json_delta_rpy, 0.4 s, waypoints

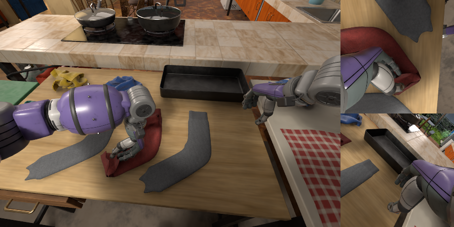R 479 -259 952, 0 0 -100, 98 19 0, 50, tips 15 15 124, 21 79 125, 4 80 125, -13 80 122. L 389 175 837, -37 77 -51, -22 46 86, 20, tips 15 -30 124, 21 -64 125, 4 -66 125, -13 -65 121. Base. Head 0 49. Camera 166 0 1305, 66 0 -75, 0 -100 0

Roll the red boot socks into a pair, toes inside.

{"right": {"position": {"x": 0.2, "y": 0.0, "z": 0.0}, "rotation": {"roll": 0.0, "pitch": 0.0, "yaw": -0.1}, "thumb": {"thumb_x": 0.3, "thumb_y": -0.3, "thumb_z": -0.1}, "index": {"index_x": 0.0, "index_y": 0.2, "index_z": 0.0}, "middle": {"middle_x": 0.0, "middle_y": -0.1, "middle_z": 0.0}, "ring": {"ring_x": 0.0, "ring_y": 0.4, "ring_z": 0.0}}, "left": {"position": {"x": 8.2, "y": -17.4, "z": 0.3}, "rotation": {"roll": -4.2, "pitch": -1.4, "yaw": 0.1}, "grip": 0.22, "thumb": {"thumb_x": 0.0, "thumb_y": 0.1, "thumb_z": 0.0}, "index": {"index_x": 0.0, "index_y": 0.4, "index_z": 0.0}, "middle": {"middle_x": 1.0, "middle_y": -2.2, "middle_z": 1.2}, "ring": {"ring_x": 0.0, "ring_y": -0.1, "ring_z": 0.0}}, "head": {"pan": 0.1, "tilt": 0.0}}
